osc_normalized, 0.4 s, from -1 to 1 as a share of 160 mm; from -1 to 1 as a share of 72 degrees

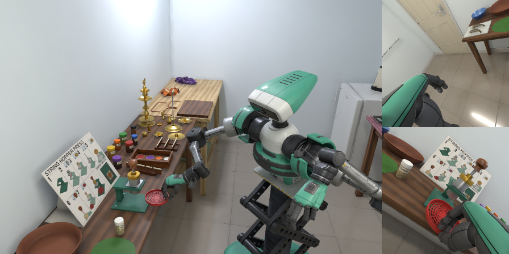R 555 -184 840, 22 -19 -96, 73 -62 29, 0, tips 14 39 124, 24 52 125, 6 54 125, -10 43 56, -22 42 51. L 373 416 1072, 1 0 -100, -98 -19 -1, 77, tips 15 -1 124, 24 -93 126, 6 -93 126, -10 -41 66, -21 -40 59. Base. Camera 1067 933 1748, -45 -79 -41, -87 50 0

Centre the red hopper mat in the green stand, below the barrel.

[0.002, 0.003, -0.051, 0.000, 0.000, 0.000, 1.00, 0.000, 0.000, 0.000, 0.000, 0.000, 0.000, 0.000, 0.000, 0.000, 0.000, 0.000, 0.000, 0.000, 0.000, 0.000, 0.000, 0.000, 0.000, 0.000, 0.000, 0.000, -0.60, 0.000, 0.000, 0.000, 0.000, 0.000, 0.000, 0.000, 0.000, 0.000, 0.000, 0.000, 0.000, 0.000, 0.000, 0.000, 0.000, 0.000, 0.000]
